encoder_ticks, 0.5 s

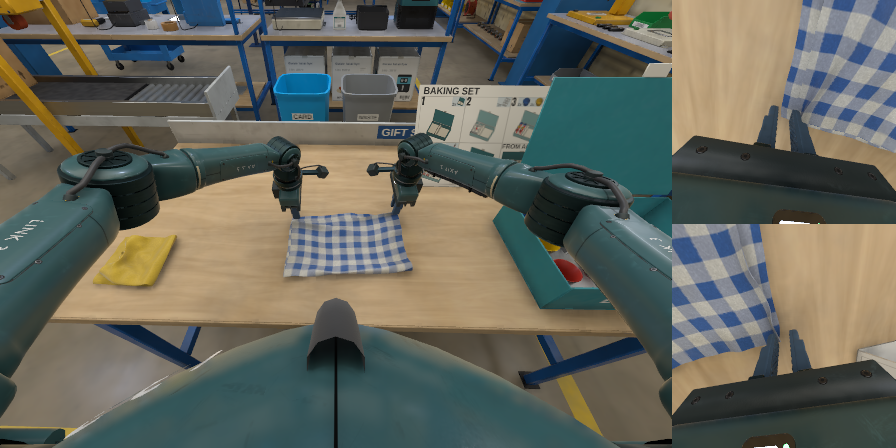R joints 74 19 -89 49 -103 69 121, 625 -174 35, 14 1 -99, 99 4 14, 17. L joints 79 13 -104 52 -93 65 134, 608 113 34, 13 -1 -99, -99 -4 -13, 17. Torso joints 425. Base. Head 0 49. Camera 108 0 550, 66 0 -75, 0 -100 0
2884,2264,1031,2611,878,2834,3420,17,2951,2199,865,2642,988,2783,3574,17,425,0,0,2048,2048,2603

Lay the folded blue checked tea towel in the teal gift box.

2943,2305,1046,2696,903,2921,3450,30,3022,2229,865,2710,1034,2848,3592,30,425,0,0,2048,2050,2603
